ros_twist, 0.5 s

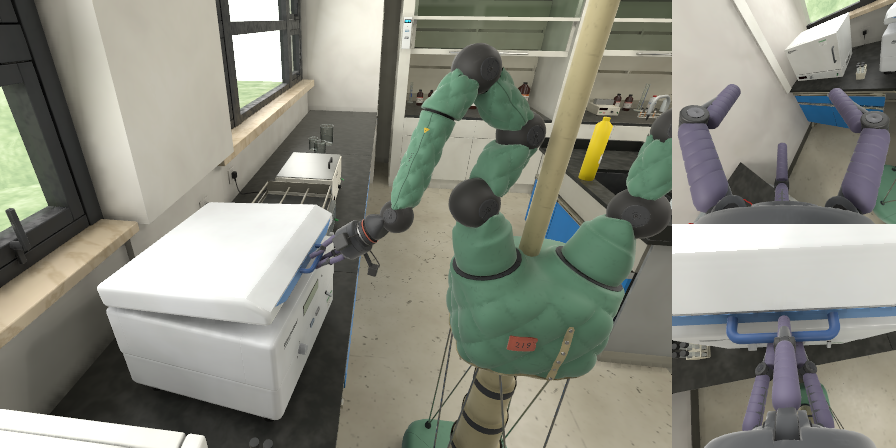R 79 -550 1219, -12 -76 -63, -90 -19 39, 19. L 359 283 1461, 58 -81 -9, -81 -58 2, 102. Camera 880 -412 1767, -87 -10 -48, -12 99 1

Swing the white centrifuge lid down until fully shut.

right_twist: {linear: {x: 0.002, y: 0.007, z: -0.076}, angular: {x: 0.00, y: 0.00, z: 0.00}}
right_gripper: {position: 0.000}
left_twist: {linear: {x: 0.000, y: 0.001, z: 0.000}, angular: {x: 0.00, y: 0.00, z: 0.00}}
left_gripper: {position: 0.102}
